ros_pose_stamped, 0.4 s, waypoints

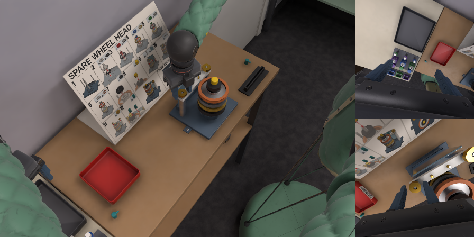R 610 66 1008, 0 0 -100, -47 -88 0, 42. L 709 594 1185, 0 0 -100, 0 -100 0, 110. Camera 298 659 1903, 26 -47 -84, -88 -47 -1
right_pose: {position: {x: 0.6104, y: 0.0657, z: 1.0080}, orientation: {x: -0.970, y: 0.244, z: 0.001, w: 0.000}}
right_gripper: {position: 0.0419}
left_pose: {position: {x: 0.7088, y: 0.5936, z: 1.1849}, orientation: {x: 1.000, y: 0.000, z: -0.001, w: 0.001}}
left_gripper: {position: 0.1100}

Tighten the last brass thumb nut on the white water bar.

right_pose: {position: {x: 0.6107, y: 0.0655, z: 1.0084}, orientation: {x: -0.982, y: -0.188, z: 0.002, w: -0.002}}
left_pose: {position: {x: 0.7089, y: 0.5934, z: 1.1851}, orientation: {x: 1.000, y: 0.000, z: -0.001, w: 0.000}}
